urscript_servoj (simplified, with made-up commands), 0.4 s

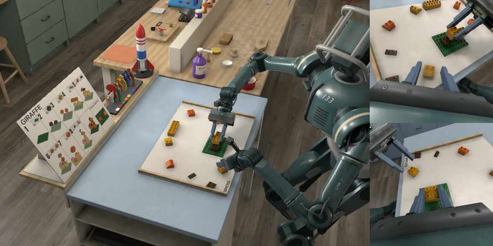R joints 61 53 -75 107 -93 37 -21, 493 -96 70, 33 70 -63, 90 -43 -1, 31. L joints 34 31 -38 109 -119 70 -18, 481 49 66, 31 -65 -70, -90 -43 0, 48. Torso joints 307. Base. Camera 785 1240 1221, -9 -78 -62, -99 10 2
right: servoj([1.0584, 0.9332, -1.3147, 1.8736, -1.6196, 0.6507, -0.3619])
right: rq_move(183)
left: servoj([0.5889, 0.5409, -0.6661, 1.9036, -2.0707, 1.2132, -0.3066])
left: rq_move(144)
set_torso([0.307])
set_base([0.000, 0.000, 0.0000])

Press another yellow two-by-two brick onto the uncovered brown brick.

right: servoj([1.0426, 0.8922, -1.3252, 1.8310, -1.6427, 0.6325, -0.3663])
right: rq_move(254)
set_base([0.000, 0.000, -0.0004])
